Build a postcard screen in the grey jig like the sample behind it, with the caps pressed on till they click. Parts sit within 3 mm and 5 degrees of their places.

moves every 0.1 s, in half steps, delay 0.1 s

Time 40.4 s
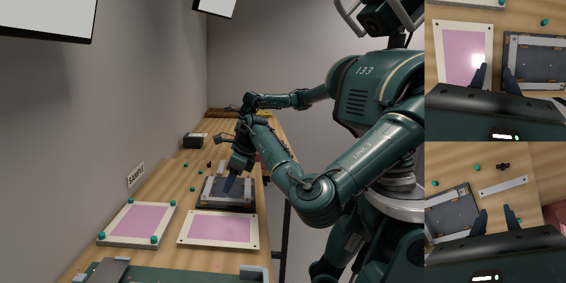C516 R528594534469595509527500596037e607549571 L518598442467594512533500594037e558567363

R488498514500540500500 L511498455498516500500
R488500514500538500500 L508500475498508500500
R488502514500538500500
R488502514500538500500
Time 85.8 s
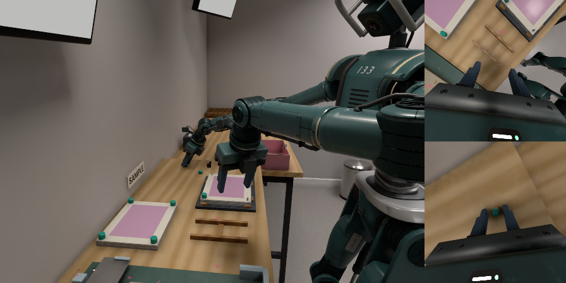C516 R473622550457589518536499593033e570554538 L519580409488594532593500537062e566525328

R500500500500500500467
hold
hold
hold
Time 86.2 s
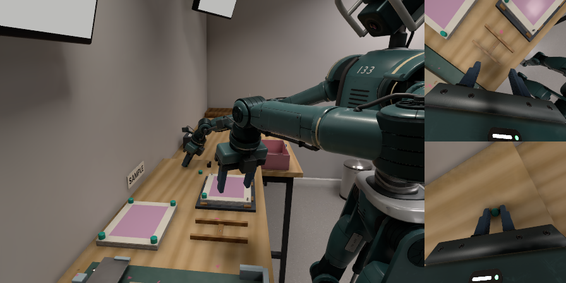C516 R473622550457588518536498593018e570554538 L519580409488594532593499537062e566525328

hold
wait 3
R500488500
R500474500
R502448498498498500500
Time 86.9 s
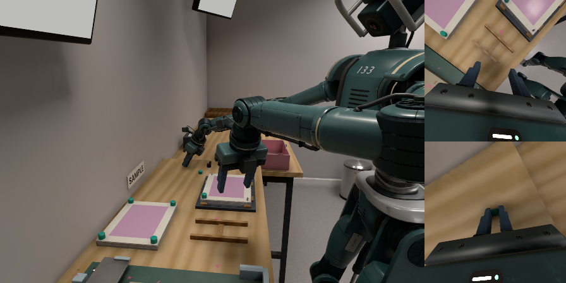C516 R473620550457588518536499593017e570553540 L519580409488594532593499537062e566525328

R506430491498496500500
R523430469498488502500
R541442444500480502500
R558460426500472500500
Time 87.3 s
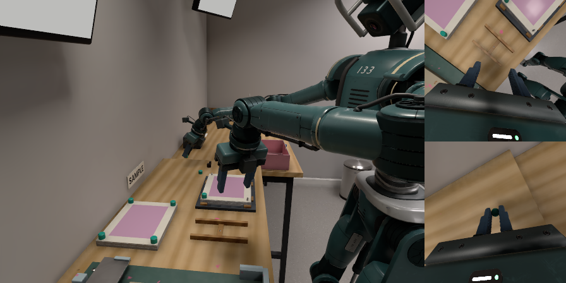C516 R476607546455588515531500595017e577551550 L519580409488594532593499537062e566525328

R562478415500470498500
R565492409500468498500
R563498409498468498500
R565504411498468498500
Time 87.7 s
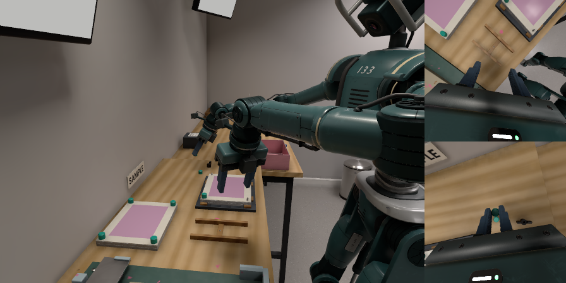C516 R489601529452588506510499599017e586552557 L519580409488594532593499537062e566525328

R563510411498468500500
R555520422500472500500
R545530436500478498500
R526530462500486498500
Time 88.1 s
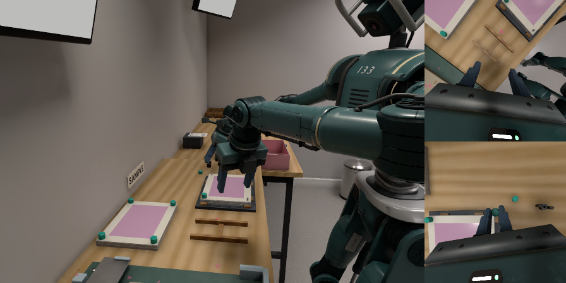C516 R502604512453588495489499599017e590554559 L519580409488594532593499537062e566525328

R510526485
R502518498
hold
hold
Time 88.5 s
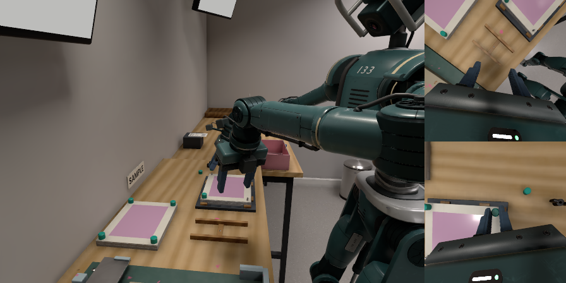C516 R504609509453588493485499599017e591556558 L519580409488594532593499537062e566525328

hold
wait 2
R500508502
R500518502498500502500
R500524502
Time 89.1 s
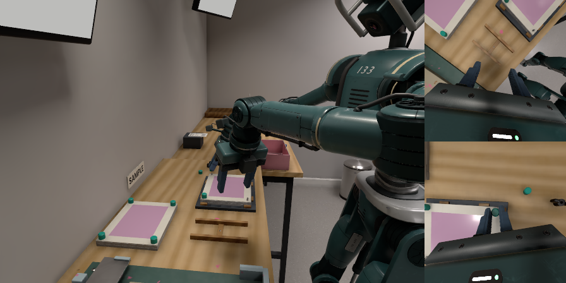C516 R504610509453588493485500599017e591557558 L519580409488594532593499537062e566525328

R500524502
R502528500
R504530501
R506536501
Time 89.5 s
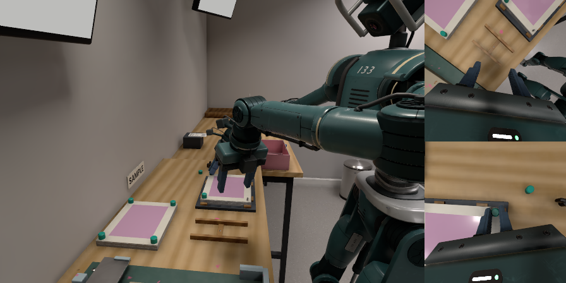C516 R504613509451587492485500599017e592558558 L519580409488594532593500537062e566525328

R506542503
R506542503
hold
R508540503
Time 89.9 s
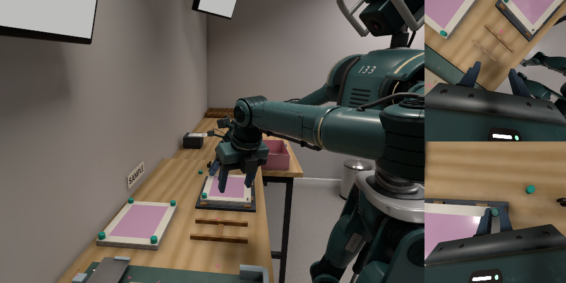C516 R504614509450586492485500599017e592559558 L519580409487594532593500537062e566525328

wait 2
R504518501
R502498500
R502492500
hold
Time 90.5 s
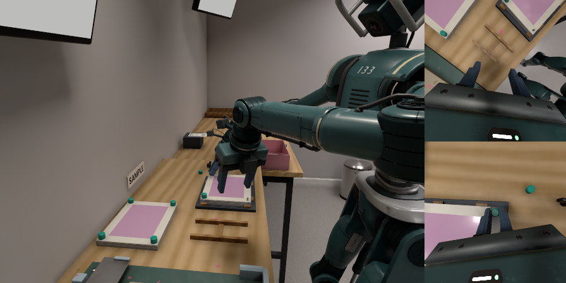C516 R504614509453588493485500599017e592558558 L518580409488594532593499537062e566525328

hold
hold
hold
R500496500
hold
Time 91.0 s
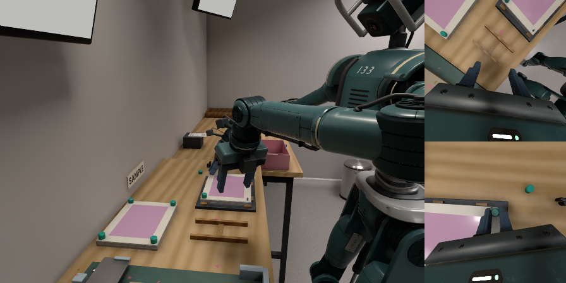C516 R504614509453588493485500599017e592558558 L519580409488594532593500537062e566525328

hold
hold
R500502500
R500506500500500500516
R500506500
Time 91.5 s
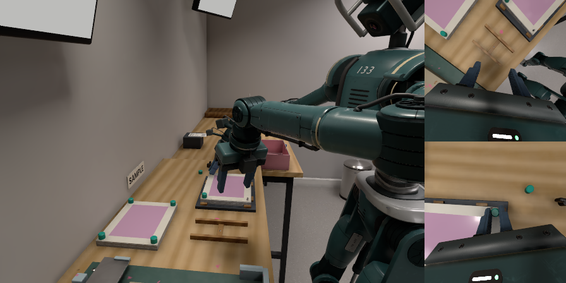C516 R504614509453588493485500599019e591558557 L519580409488594532593499537062e566525328

hold
hold
R500500500
R500490500
